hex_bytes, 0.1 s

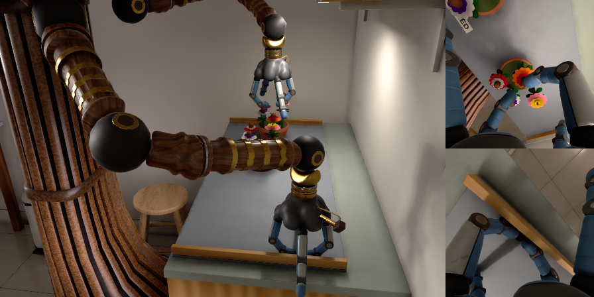R 173 658 785, -2 100 -6, -99 -1 16, 13, tips 0 -16 163, 135 0 166, 1 17 163, -143 0 160. L 167 448 1361, 0 100 0, 99 0 17, 25, tips 0 22 162, 141 0 162, 0 -22 163, -141 0 162. Base. Camera 1511, -1 41 91, 100 3 0

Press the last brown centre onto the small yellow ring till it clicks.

7FA8047B9800800800FFF8008008007EA8008128008008008008008009097D27CC800800800DF18008008007FB80080E80080080081C800819800800800
